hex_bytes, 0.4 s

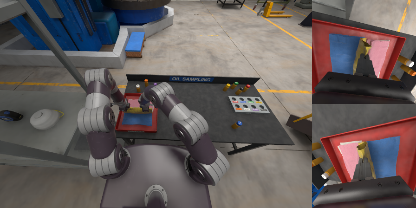R -77 756 476, 1 96 30, -3 30 -95, 2. L -254 759 482, -5 95 30, 6 -29 95, 2. Base. Camera 879, 0 82 57, 100 0 0

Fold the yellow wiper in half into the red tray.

7FA9628A58758057FDFFF7FD6A289B7A3823806FFF800800800
